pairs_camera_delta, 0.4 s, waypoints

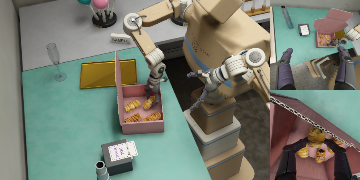R 84 59 2089, -10 75 65, 52 60 -60, 29, tips 0 -22 146, 0 24 146. L 228 5 1573, -58 38 72, -2 -89 45, 126, tips 0 75 146, 0 -74 147. Base. Camera 1628, -7 -67 -73

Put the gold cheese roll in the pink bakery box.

R: position x=+3 y=+17 z=+18 rotation rx=+0.0 ry=-0.3 rz=-0.3 grip=+9 thumb thumb_x=+0 thumb_y=-8 thumb_z=+0 index index_x=+0 index_y=+6 index_z=+0 | L: position x=+0 y=+0 z=+0 rotation rx=-0.1 ry=+0.0 rz=+0.0 | base forward=+0 left=+0 turn_left=+0.0
